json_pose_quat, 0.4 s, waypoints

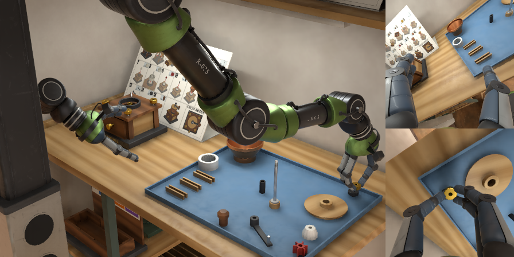R 682 -342 57, -5 2 -100, -92 39 5, 14, tips 0 -17 145, 12 17 147, -12 13 146. L 307 134 184, 88 -10 -46, -37 -76 -54, 126, tips 0 75 145, 12 -74 147, -12 -74 147. Base. Camera -569 -989 880, 64 64 -44, 70 -72 -3
{"right": {"position": [0.682, -0.342, 0.057], "rotation": [0.015, 0.552, -0.833, -0.021], "gripper": 0.014, "thumb": [0.000, -0.017, 0.145], "index": [0.012, 0.017, 0.147], "middle": [-0.012, 0.013, 0.146]}, "left": {"position": [0.307, 0.134, 0.184], "rotation": [0.140, -0.792, 0.320, -0.501], "gripper": 0.126, "thumb": [0.000, 0.075, 0.145], "index": [0.012, -0.074, 0.147], "middle": [-0.012, -0.074, 0.147]}, "base": [0.000, 0.000, 0.000]}

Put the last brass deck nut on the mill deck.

{"right": {"position": [0.658, -0.185, 0.105], "rotation": [0.020, 0.638, -0.770, -0.019], "gripper": 0.000, "thumb": [0.000, -0.005, 0.141], "index": [0.012, 0.005, 0.143], "middle": [-0.012, 0.006, 0.144]}, "left": {"position": [0.307, 0.135, 0.184], "rotation": [0.139, -0.792, 0.319, -0.501]}}
